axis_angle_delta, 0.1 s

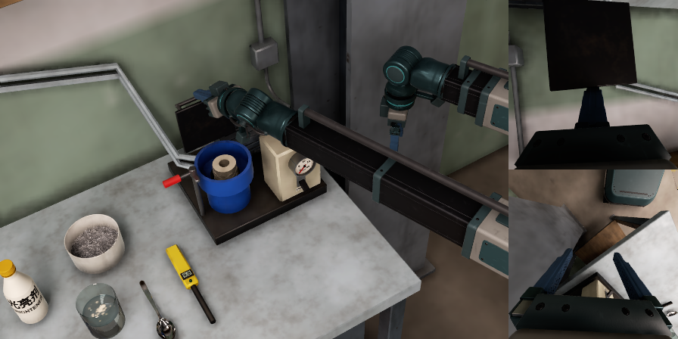R 469 -323 996, 0 0 -100, 0 100 0, 80. L 920 -258 1136, 76 -51 -41, 56 83 0, 0. Camera 363 810 2164, 26 -62 -74, -95 -29 -9

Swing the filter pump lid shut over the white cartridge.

right position: 0.0 0.0 0.0; rotation: -0.67 -0.73 0.13 0.1
left position: -2.7 2.8 -0.3; rotation: 0.35 0.94 0.01 0.9
